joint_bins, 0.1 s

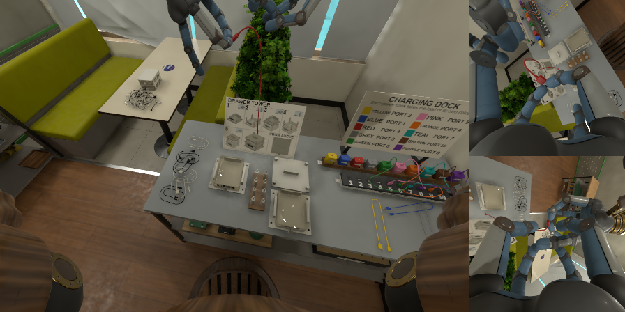R joints 48 99 -56 99 129 -81 18, 621 -66 741, 0 70 -71, 71 50 50, 56, tips 0 -38 179, 38 0 179, 0 38 179, -38 0 179. L joints 47 108 -70 104 131 -69 61, 621 9 672, 0 -64 -77, -100 0 0, 5, tips 0 12 163, 116 0 177, 0 -12 164, -116 0 177. Torso joints 510. Base. Head 0 54. Camera 112 0 885, 58 0 -81, 0 -100 0

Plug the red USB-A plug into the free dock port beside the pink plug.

127 127 127 129 127 129 129 74 128 128 128 128 128 128 128 128 128 128 128 128 128 128 128 128 128 128 128 0 128 128 128 128 128 128 128 128 128 128 128 128 128 128 128 128 128 128
